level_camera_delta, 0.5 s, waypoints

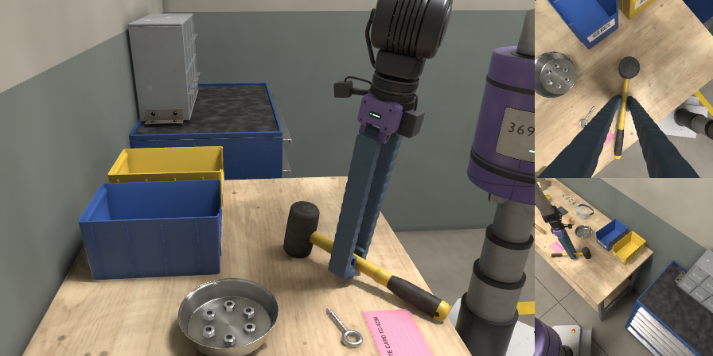R 146 458 640, -11 99 9, 65 0 76, 13. Camera 494, 0 42 91, 100 0 0

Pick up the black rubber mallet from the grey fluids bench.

R499486500499500500487
